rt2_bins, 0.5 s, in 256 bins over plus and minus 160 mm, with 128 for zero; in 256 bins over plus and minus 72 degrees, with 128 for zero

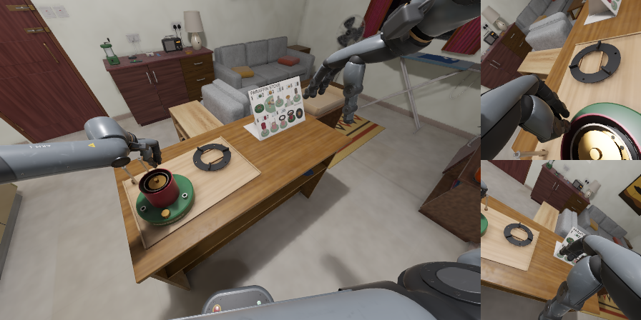R 439 -245 485, 0 0 -100, 97 25 0, 96, tips 17 -13 122, 29 106 123, 6 107 125, -18 107 121. L 591 266 195, -11 0 -99, -97 20 10, 3, tips 17 -34 123, 24 -53 125, 6 -53 124, -14 -43 56. Camera 129 -11 660, 68 -8 -73, -12 -99 0

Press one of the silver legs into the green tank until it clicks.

0 128 128 128 128 128 128 0 128 128 128 128 128 128 128 128 128 128 128 128 150 207 137 128 121 153 148 128 137 128 129 115 128 128 115 128 128 130 134
